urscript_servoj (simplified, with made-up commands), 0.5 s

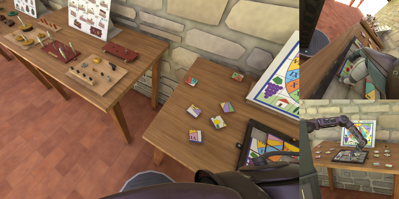R joints 9 95 -136 74 58 79 -14, -32 -520 871, 6 -5 -100, 70 71 0, 52, tips 13 6 105, 20 71 106, 5 71 105, -8 35 48, -18 34 43. Torso joints 723. Base. Camera 119 -18 1432, 55 -10 -83, -19 -98 0
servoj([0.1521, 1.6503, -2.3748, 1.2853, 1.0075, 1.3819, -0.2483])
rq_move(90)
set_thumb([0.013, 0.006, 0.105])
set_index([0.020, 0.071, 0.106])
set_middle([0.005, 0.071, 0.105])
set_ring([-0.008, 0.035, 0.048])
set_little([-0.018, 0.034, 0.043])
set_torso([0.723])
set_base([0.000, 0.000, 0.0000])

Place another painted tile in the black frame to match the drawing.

servoj([0.1488, 1.6460, -2.3800, 1.2871, 1.0148, 1.3847, -0.2564])
rq_move(138)
set_thumb([0.013, 0.012, 0.105])
set_index([0.020, 0.068, 0.106])
set_middle([0.006, 0.068, 0.105])
set_little([-0.018, 0.034, 0.044])
